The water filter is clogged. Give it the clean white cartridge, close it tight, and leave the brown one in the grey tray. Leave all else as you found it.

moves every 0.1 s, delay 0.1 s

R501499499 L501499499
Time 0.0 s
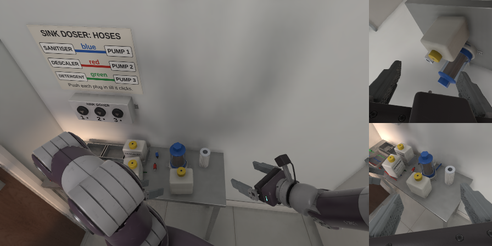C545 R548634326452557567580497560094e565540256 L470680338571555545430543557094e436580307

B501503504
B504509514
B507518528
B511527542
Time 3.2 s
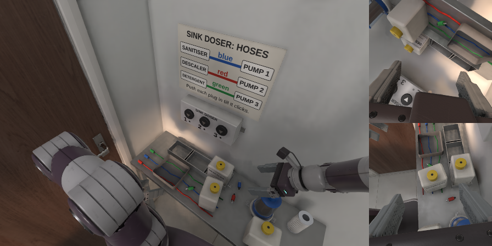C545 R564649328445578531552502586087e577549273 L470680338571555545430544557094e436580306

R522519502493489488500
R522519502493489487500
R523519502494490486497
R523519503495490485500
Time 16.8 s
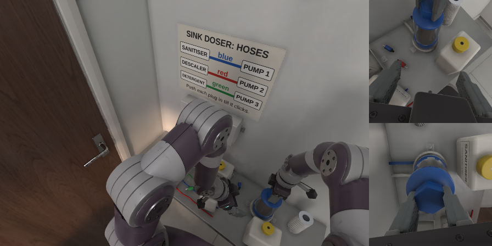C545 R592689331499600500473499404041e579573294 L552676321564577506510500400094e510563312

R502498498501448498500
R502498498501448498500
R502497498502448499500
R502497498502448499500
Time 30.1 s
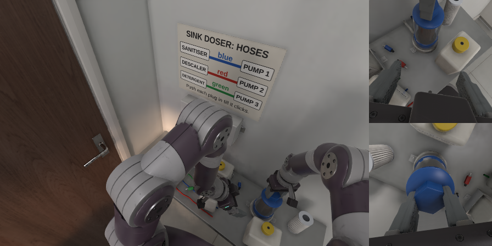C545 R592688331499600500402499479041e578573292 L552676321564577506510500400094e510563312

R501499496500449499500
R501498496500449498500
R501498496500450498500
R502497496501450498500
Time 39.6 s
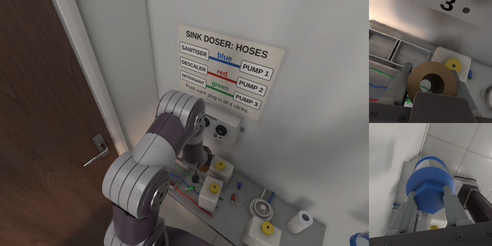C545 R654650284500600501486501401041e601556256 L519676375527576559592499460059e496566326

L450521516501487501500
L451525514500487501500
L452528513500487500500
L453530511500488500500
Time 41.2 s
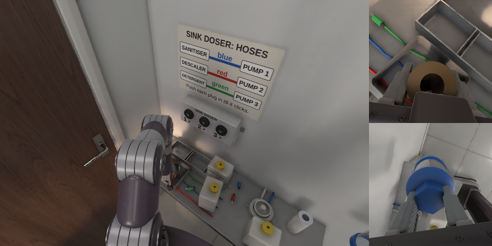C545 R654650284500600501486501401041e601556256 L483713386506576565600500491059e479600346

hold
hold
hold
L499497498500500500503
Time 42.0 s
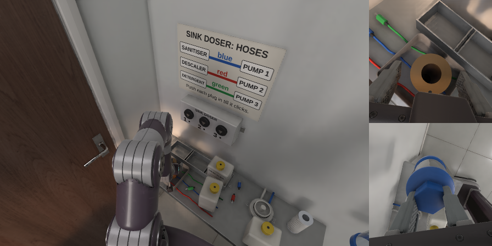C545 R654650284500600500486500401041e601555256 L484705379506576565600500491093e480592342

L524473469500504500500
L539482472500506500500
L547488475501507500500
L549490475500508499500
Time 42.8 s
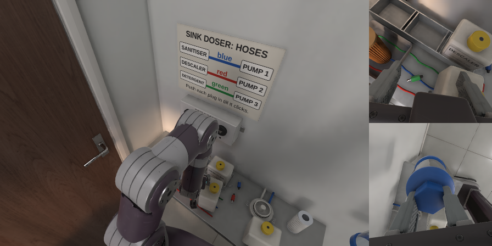C545 R654650284500600501486501401041e601555256 L519691356518575563596500472093e511579322

L549491475500508499500
L549492475500508500500
L550494475500508500500
L549496475499508499500
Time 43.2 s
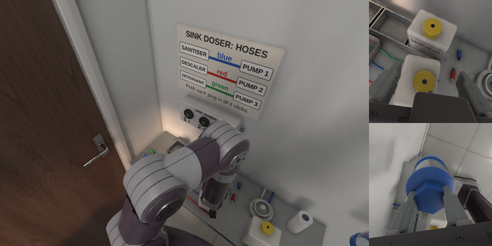C545 R654650284500600501486500401041e601556257 L541688346525575561592501461093e523576308

L549498475499508499500
L549500474500508499500
L549501474500508499500
L548503474500508499500
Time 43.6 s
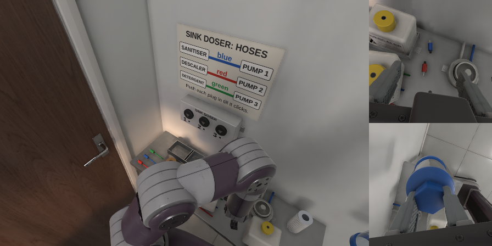C545 R653650284500600501486501401041e601555257 L563688335532575558588500452093e531577297

L548505474500508499500
L548505475500508500500
L548506475499508500500
L548507474499508499500
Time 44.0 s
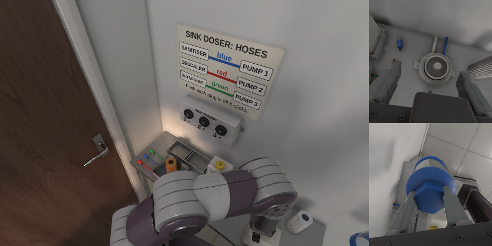C545 R653650284500600501486501401041e601555257 L584691325538575555582501442093e539583289

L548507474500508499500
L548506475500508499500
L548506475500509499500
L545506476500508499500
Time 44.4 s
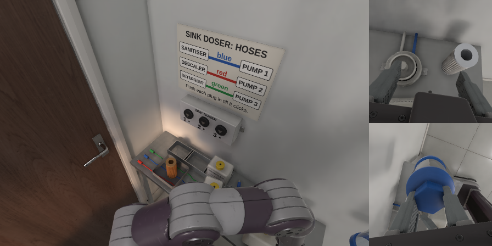C545 R653650284500600501486501401041e601555257 L605695314544574550575501433093e546591283

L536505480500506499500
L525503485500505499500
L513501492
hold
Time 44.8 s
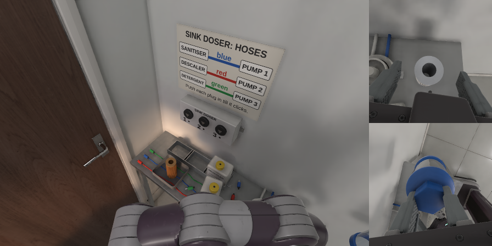C544 R653650285500600501486501401041e600555257 L617697308547574548570501429093e549598280

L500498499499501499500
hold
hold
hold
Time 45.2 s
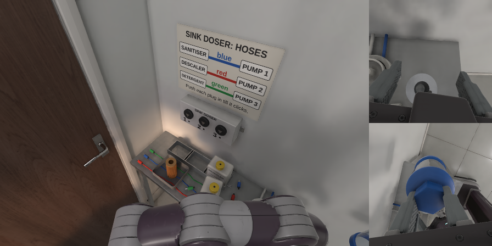C545 R653650284500600501486501401041e600555257 L618697308548574546570500428093e549598280

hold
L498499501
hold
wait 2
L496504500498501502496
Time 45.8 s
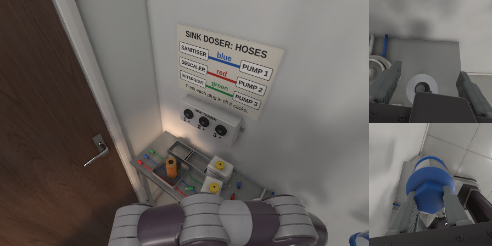C545 R653650284500600501486501401041e601555257 L617697308548574546570500428093e549598280

L494510500496502505489
L492517500494503507500
L492522499493504508485
L494523499494504507500
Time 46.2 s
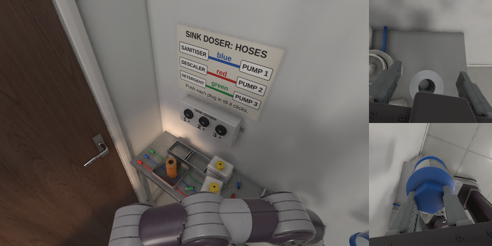C545 R653650284500600501486501401041e601555257 L615704308542582538567501425082e550601283

L496523499495503505494
L497520498496502503500
L497516498497501502500
L498509499
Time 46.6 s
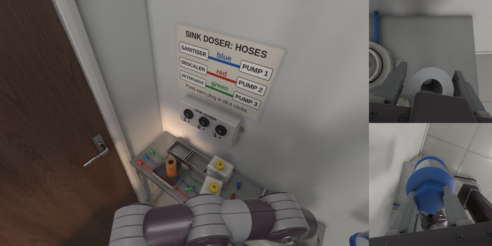C545 R653650284500600501486501401041e600555257 L614714307538587532564500423076e551607285

hold
L498499500500500500500
L498498500500500500460
L498499500500500500460
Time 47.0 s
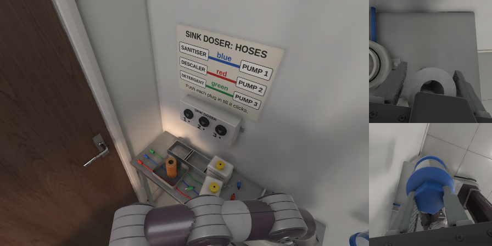C545 R653650284500600501486501401041e600555257 L614714307538587531564500423059e552608286

L498499500500500500460
L498499500500500500490
L498499499500500500490
L498499499500500500490
hold
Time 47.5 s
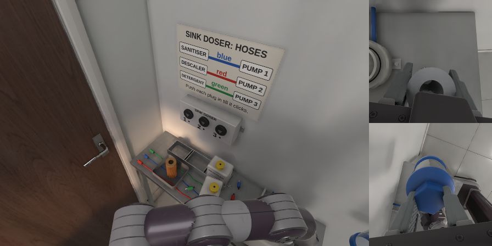C545 R653650284500600501486500401041e600555257 L614714307537587531564500423058e552608285

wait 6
L497499500
hold
hold
hold
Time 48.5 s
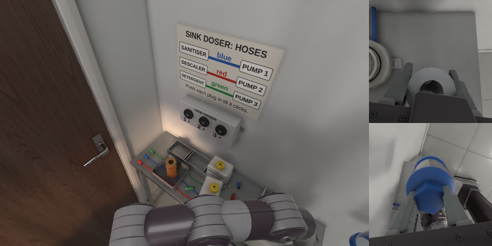C545 R653650284500600501486501401041e600555257 L614714307537587531564500423058e551608286

L498485500
L497471503500501500500
L492464515500504500500
L486465529500507500500
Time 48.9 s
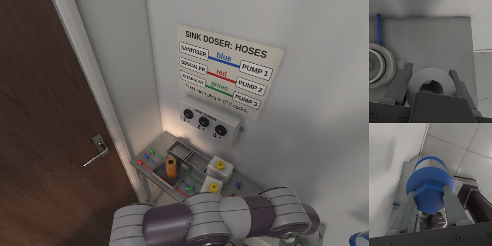C544 R653650285500600501486501401041e600555257 L613705310539587530562500421058e550598288

L481472540500509500500
L476479544500511500500
L469482539500511500500
L463484532501510501500
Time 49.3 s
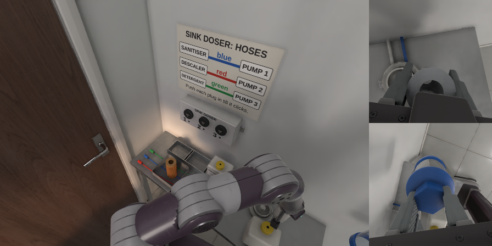C545 R653651284500600500486500401041e600555256 L604694327543587523548499412058e541587301

L467499520501508501500
L476515510500505500500
L487518504500502500500
L495513501
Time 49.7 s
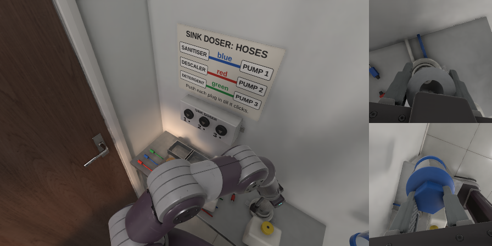C545 R653650284500600501486501401041e601555257 L595698334545587520541500409058e531592305

L498511500
L499509500
L498504499
hold
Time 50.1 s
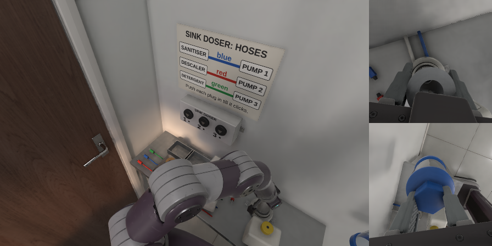C545 R653650284500600501486501401041e601555256 L594702334544587520541500409058e531596305

hold
hold
L499505500
L499511500
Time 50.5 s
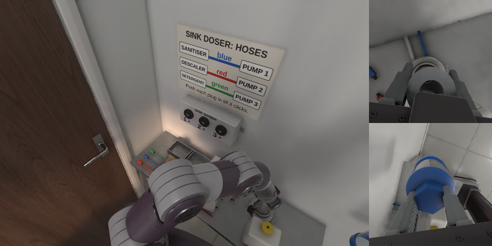C545 R653650284500600501486501401041e601555257 L595703334544587520541500409058e531597305

L498511499
L498507499
L498503499
hold
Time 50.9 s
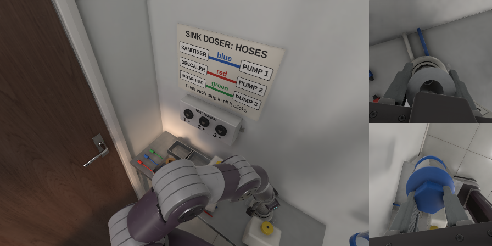C545 R653650284500600501486501401041e601555256 L595707334544587520541500409058e531601305

hold
hold
L498501500500500500530
hold
hold
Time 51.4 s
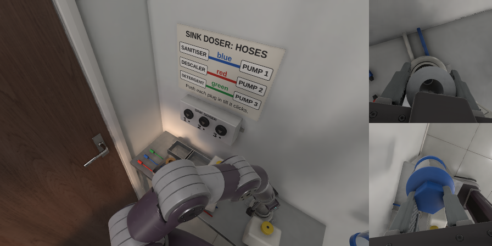C545 R653650284500600501486501401041e601555257 L594708334544587520541500409088e531601305

hold
R492498504500498500500 L496492498
R482498512500495500500 L491480496
R471497520500491500500 L484468493500500500504
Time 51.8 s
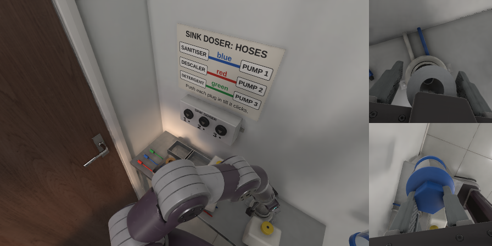C545 R651651286500600500489500401041e598555258 L593705333544587520541500409088e529598304

R462496527500488500500 L478459491
R457497530500486500500 L471457490500503499500
R456498531500486500500 L463463490501506497500
R462498527501488500500 L463475491501507496500
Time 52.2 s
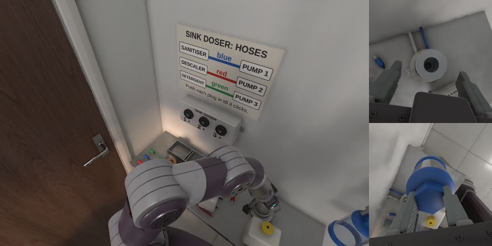C545 R635650298500600500507500400041e590551263 L584688330547586519538500408092e513583299

R473498519501491501500 L471488492500506497500e466496491
R482499513500494501500 L480495494500506498500e483494497
R486500511500495500500 L483496496501505498500e488491499
R485499511501495500500e495501501 L482495496501505498500e492487502
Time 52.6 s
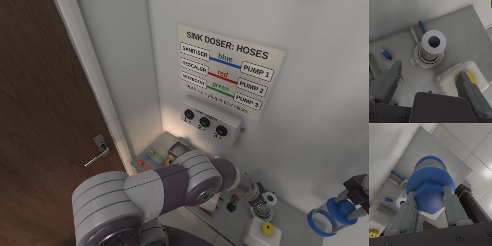C545 R625650306500600500520500402041e586551266 L573683327553583515529499404092e503581296

R481497512501494500500e493497506 L479493496501505497500
R471497519500491500500e496497504 L467491493501508495500e483484501
R461498527500488500500e493501506 L457489491502511494500e483477506
R456498532500486500500e490502507 L461489492502510495500e488479508
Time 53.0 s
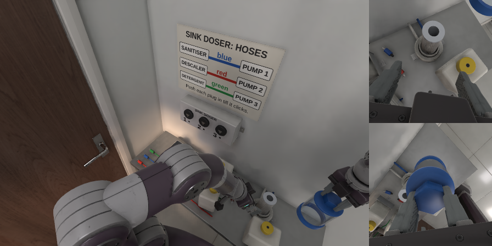C545 R615650314500600500532500405041e581551270 L561680324559580511519499402092e495574297

R456498532500485500500e490503508 L473492494501507496500e493486508
R458500531500486500500e490504507 L486497497500504498500e497493506
R462504529501487500500 L496499498
R474516519501491501500
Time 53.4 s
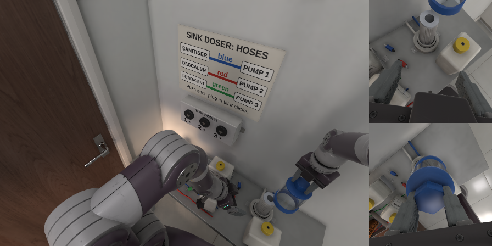C545 R597651327500600500551500414041e573553276 L551677322564576507511500401092e494570299

R488529508500496501500
R497537502
R500542500
R500545499
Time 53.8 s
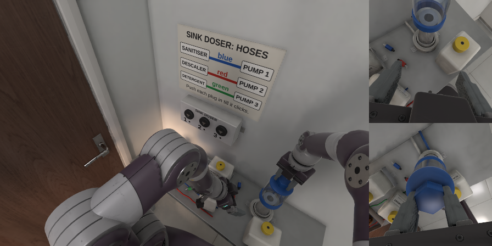C545 R592665331499600500557500418041e575562284 L551677322564576507511500401092e493570298

R500546499
R500538499
R500527498
R500513498
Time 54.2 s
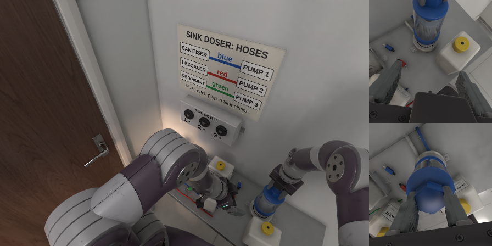C545 R591683331499600500557500418041e577572290 L551677322564577506511500401092e493570298

hold
hold
hold
hold
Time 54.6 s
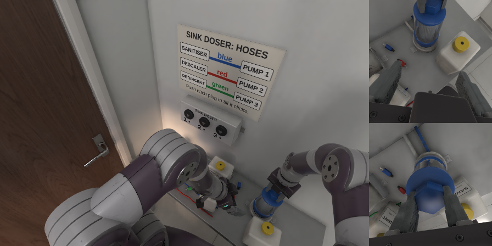C545 R592685331500600500556500417041e577572291 L551677322564577506511500401092e493570298

hold
L500500499
R500499499 L501500499
hold
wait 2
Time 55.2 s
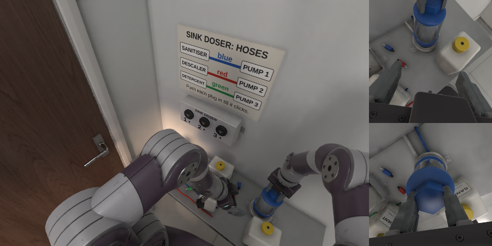C545 R592686331500600500556500417041e577573291 L552677322564577506511500401092e494570298

R500499500
R501501500
R500504499
R500506499501501500500
R499504499501506500500
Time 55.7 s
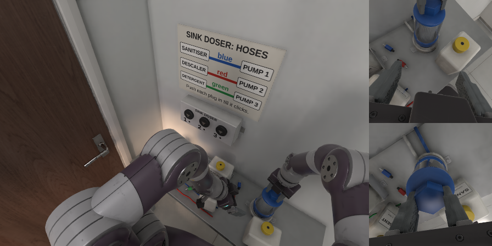C545 R592687331499600500556500417041e578574291 L552677322564576506511500401092e494570299

R499504499501512500500
R499504499501517500500
R499504499501522501500
R499504499501529501500
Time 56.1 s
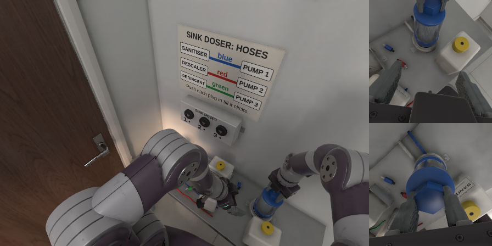C545 R592687331500600500534500406041e578574292 L552677323564576506511500401092e494570299

R499504499501536500500
R500503500501543499500
R501500499500549500500
R501500499500553500500
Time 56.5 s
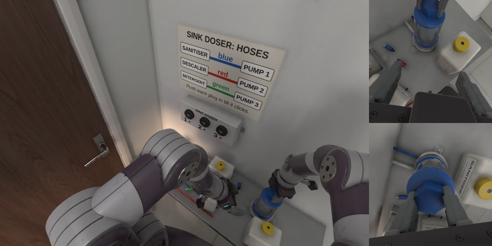C545 R592688331500600500471500404041e578574292 L552677322564576506511499401092e494570299

R501500499501553500500
R501500499501553500500
R501500498501553500500
R501500498501553500500
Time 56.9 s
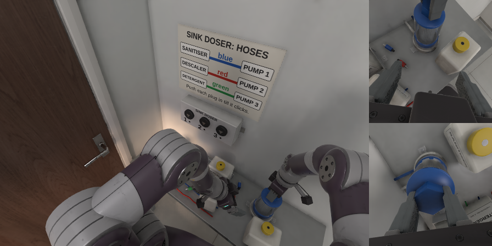C545 R592688331500600500410500456041e578575292 L552677322564576506511499401092e494570298

R501500498501553500500 L500499498
R501500498501554500500
R501500498501554500500
R501500498501553500500
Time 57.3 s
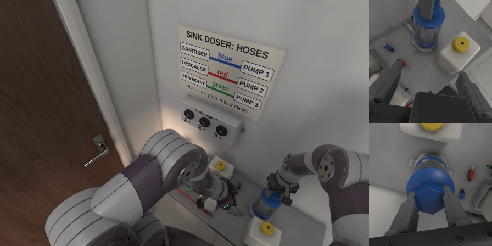C545 R592688331501600499407501536041e578575292 L552677322564576506511499401092e494570298

R501500498501553500500
R501500498502553500500
R500500498502553500500
R500500498501553500500
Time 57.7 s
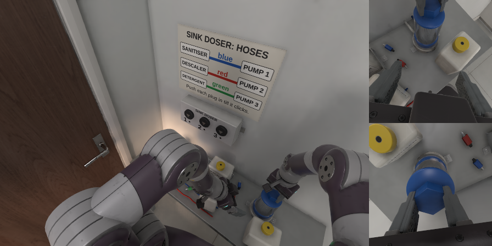C545 R592688331500600499462501592041e578575292 L552677322564576506511499401092e494570298

R500500498501553500500
R500500499501553500500
R500500499502553500500
R500500499502553500500
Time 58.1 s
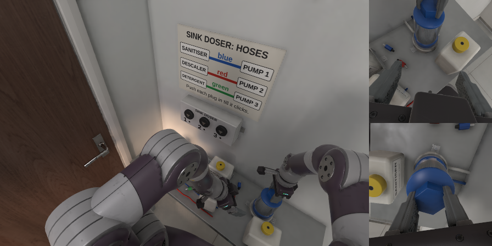C545 R592688331500600498541502591041e578575292 L552677322564576506511500401092e494570298

R500500499502553500500
R500500499502553500500
R500500499502553500500
R500500499501553500500
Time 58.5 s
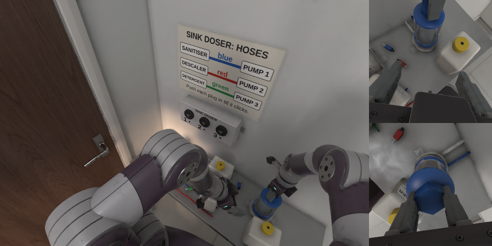C545 R592688331499600499595501532041e578575292 L552677322564576506511500401092e494570298

R501500499501549500500
R501500499501530500500
R501500499501510500500
hold
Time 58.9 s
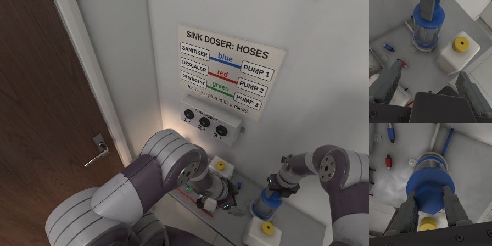C545 R592688331499600499599501485041e578575292 L552677322564576506511499401092e494570298

hold
R501501499501500500517
hold
hold
hold
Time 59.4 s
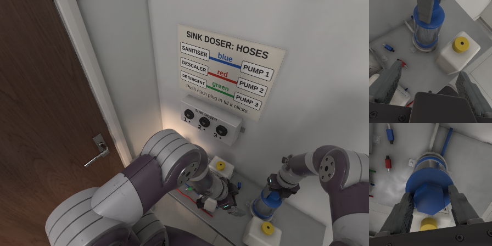C545 R592689331499600499599501484058e578575292 L552677322564577506511500401092e494570298

R499498499501488499500
R499498499500466499500
R499499500500452500500
R499499500500448500500
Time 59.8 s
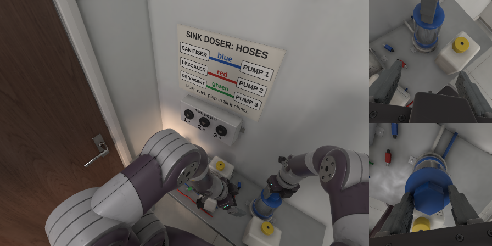C545 R592689331500600500598500518058e578575292 L552677322564576506511500401092e494570298

R500499499500447499500
R500499499500448499500
R499499499500448500500
R499499499500448500500
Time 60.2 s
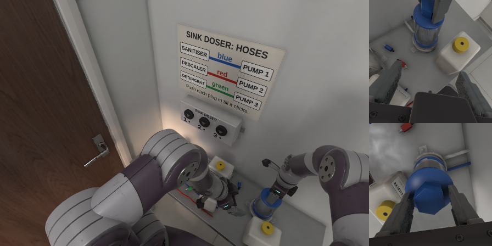C545 R592689331500600500555500583058e578575292 L552677322564577506511500401092e494570298

R500499499500448500500
R500499499499448499500
R500499499499447499500
R499499499500447500500
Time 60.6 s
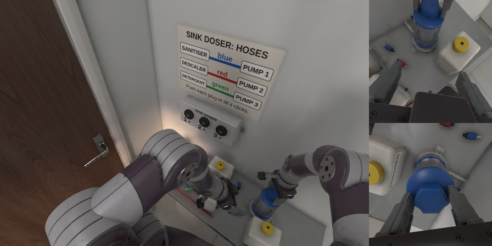C545 R592689331501600499478501598058e578575292 L552677322564577506511500401092e494570298

R499499499500448500500
R500499499500448499500
R500499500500448499500
R499499500500448500500
